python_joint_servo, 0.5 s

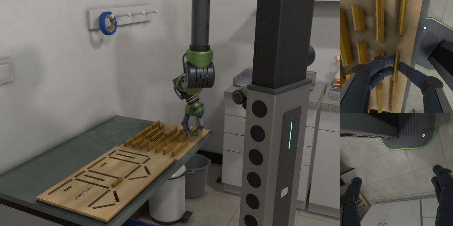R joints 0 -28 84 0 -113 0, 71 -221 804, -28 0 -96, 96 0 -28, 126, tips 0 -75 146, 12 74 147, -12 74 147. L joints -35 -6 84 28 -97 54, 301 20 851, 10 4 -99, -93 -35 -10, 3, tips 0 10 144, 12 -11 146, -12 -11 146. Torso joints 827. Base. Camera -803 1182 1484, 70 -64 -32, -68 -73 -1
right.servo_j([0.000, -0.490, 1.473, -0.001, -1.964, 0.002])
right.gripper.move(0.126)
right.move_thumb(0.000, -0.075, 0.146)
right.move_index(0.012, 0.074, 0.147)
right.move_middle(-0.012, 0.074, 0.147)
left.servo_j([-0.608, -0.110, 1.462, 0.481, -1.701, 0.942])
left.gripper.move(0.003)
left.move_thumb(0.000, 0.010, 0.144)
left.move_index(0.012, -0.011, 0.146)
left.move_middle(-0.012, -0.011, 0.146)
torso.move(0.827)
base.move(0.000, 0.000, 0.000)

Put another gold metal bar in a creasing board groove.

left.servo_j([-0.334, -0.269, 1.672, 0.380, -1.861, 0.715])
left.gripper.move(0.000)
left.move_thumb(0.000, -0.015, 0.128)
left.move_index(0.012, 0.012, 0.135)
left.move_middle(-0.012, 0.010, 0.136)
